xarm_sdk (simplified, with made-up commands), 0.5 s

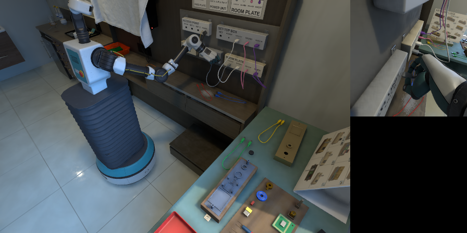R 624 -548 988, 47 -6 -88, -6 -100 3, 4, tips 18 33 106, 19 59 109, 7 45 62, -10 43 56, -22 42 51. Base. Camera -477 -1169 1643, 53 51 -68, 64 -76 -7
arm.set_servo_cartesian([623.7, -548.4, 988.3, 177.9, -28.1, -2.4])
arm.set_gripper_position(32)
arm.move_thumb(17.6, 33.2, 106.2)
arm.move_index(19.0, 58.7, 109.3)
arm.move_middle(6.8, 45.0, 62.3)
arm.move_ring(-9.8, 42.7, 55.7)
arm.move_little(-21.8, 41.7, 51.1)
base.move(0.0, 0.0, 0.0)

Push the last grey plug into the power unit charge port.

arm.set_servo_cartesian([627.7, -546.8, 989.6, 177.6, -30.6, -2.2])
arm.set_gripper_position(0)
arm.move_thumb(21.6, 42.2, 102.2)
arm.move_index(21.1, 43.6, 100.1)
arm.move_middle(6.7, 45.0, 62.2)
arm.move_ring(-9.9, 42.8, 55.3)
arm.move_little(-21.4, 41.8, 51.3)
base.move(-0.1, 0.1, 0.0)
